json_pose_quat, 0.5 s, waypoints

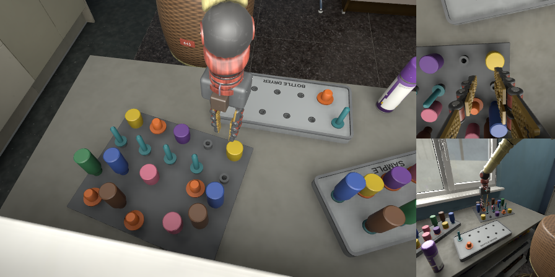R 594 294 157, 0 1 -100, 0 100 1, 30. Base. Camera 932 406 711, -46 -22 -86, -37 93 -4
{"arm": {"position": [0.594, 0.294, 0.157], "rotation": [0.001, 0.002, 1.000, 0.004], "gripper": 0.030}, "base": [0.000, 0.000, 0.000]}

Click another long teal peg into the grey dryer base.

{"arm": {"position": [0.665, 0.239, 0.139], "rotation": [0.003, -0.008, 1.000, -0.001], "gripper": 0.029}}
